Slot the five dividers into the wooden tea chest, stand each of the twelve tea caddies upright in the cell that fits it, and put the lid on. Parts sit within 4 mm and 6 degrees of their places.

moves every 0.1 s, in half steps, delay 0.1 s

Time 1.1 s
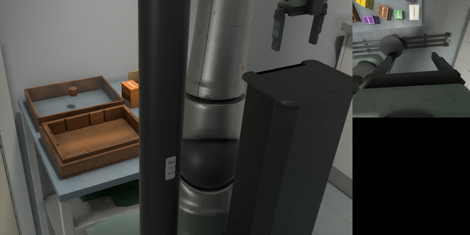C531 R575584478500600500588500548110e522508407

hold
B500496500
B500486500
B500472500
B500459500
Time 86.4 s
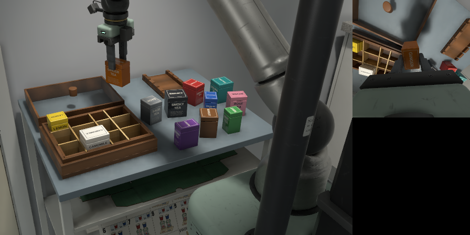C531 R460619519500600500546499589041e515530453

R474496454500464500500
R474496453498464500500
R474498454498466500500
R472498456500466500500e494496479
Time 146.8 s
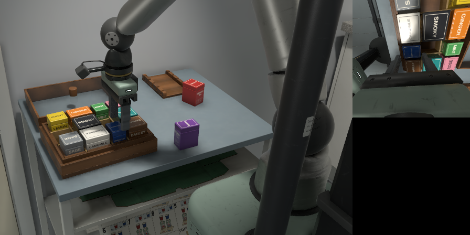C531 R472635468499600500449499586059e539516447

R593498523500502500500
R597502526500502500500
R599504526
R596506528500504498500
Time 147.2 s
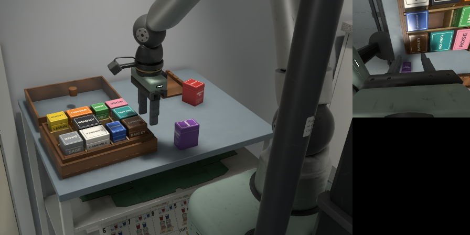C531 R492634473499600500451499587052e550512441

R585508524
R570510519
R552512514
R535514509500502500500
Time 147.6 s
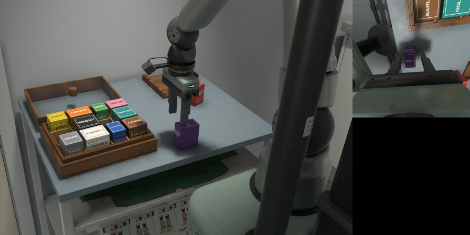C531 R510636478500600500452499588052e555510438

R515510505
R504502501
hold
hold
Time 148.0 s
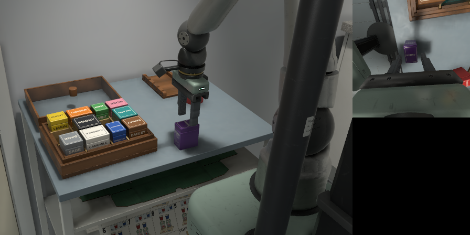C531 R513638479499600500453499588052e556510439

R500510500500502498500
R500520500
R500520500500502500500
R500514500
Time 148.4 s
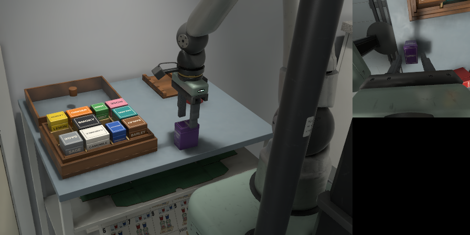C531 R513641479500600500454500589052e555511442

R500508500500502500500
R500504500
hold
hold
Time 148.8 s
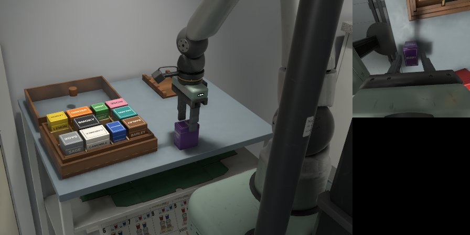C531 R513642479500600500455500589052e554511443

R500500500500500500474
hold
hold
hold
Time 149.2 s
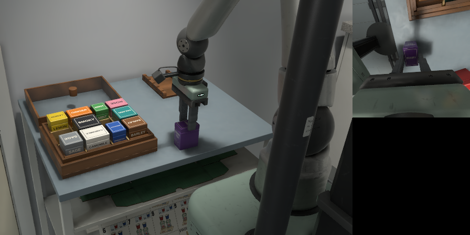C531 R513642479500600500455500589037e554511443

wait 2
R500478500
R500452500
R500424500
R498412500
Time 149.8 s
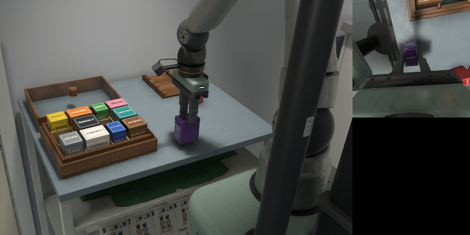C531 R513633479500600501455499589037e557509433

R492424499498508500500
R484450501498518500500
R471468503500528500500
R464478499500532500500
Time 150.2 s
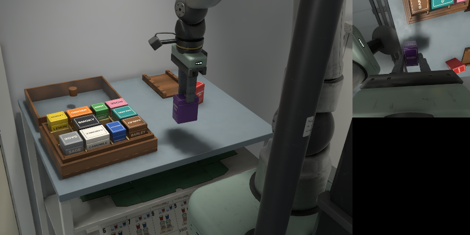C531 R509620479500600500466500594037e559507425

R457486500500534500500
R453490501500536500500
R451490501500536500500
R451492499500534500500
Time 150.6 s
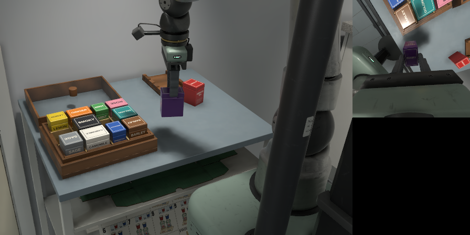C531 R499617479501600500493500600037e556508430

R451494501500534502500
R453496501500536502500
R453496499500536500500
R453496499500534500500
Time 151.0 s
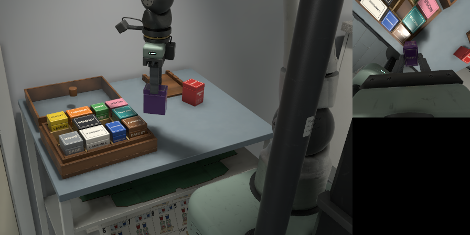C531 R489616479500600500520500598037e552510436

R451498501500534500500
R451498501500536500500e478512532
R453500499500536500500
R453500499500534502500
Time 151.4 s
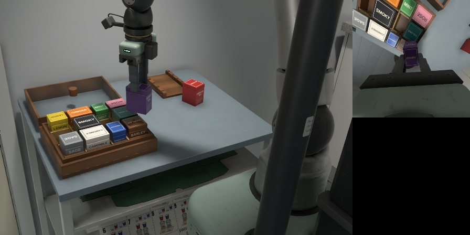C531 R478616479501600500545500589037e547512442

R451502499500534502500
R451502501500536500500
R453504501500536500500
R453506499500534500500
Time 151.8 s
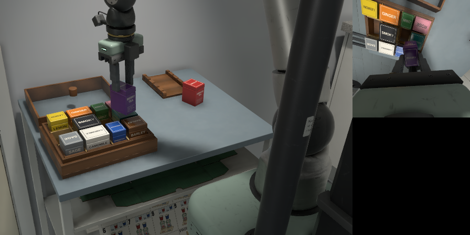C531 R467616479500600499568500574037e540515447

R459506501500534500500
R465508500500534500500
R475512502500528500500
R484516501500520500500
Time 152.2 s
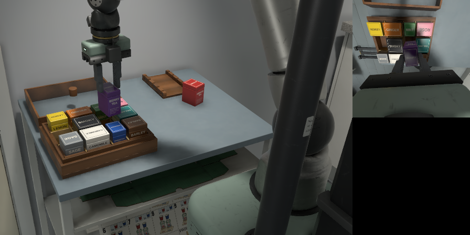C531 R460618479501600499584500555037e534519449

hold
R500502500500504500500
hold
hold
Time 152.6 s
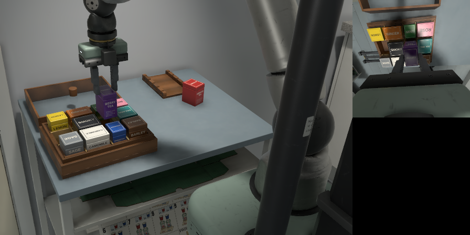C531 R459620479501600499586500551037e533519449

R498516498
R498534498
R500540500
R500538500
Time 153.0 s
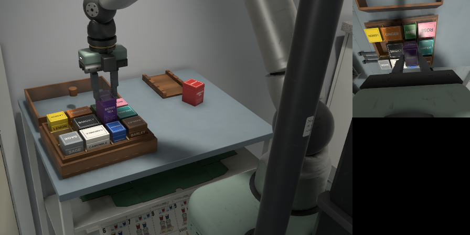C531 R459625479501600499586500551037e531521451

R500538500
R500536502
R502534500
R500534500502500502500
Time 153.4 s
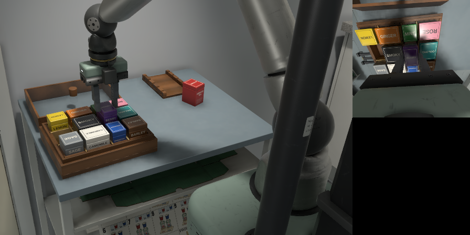C531 R459634479501600499586500551037e528523454

R500526500
R500514500500500500510
R500504500500500500507
hold
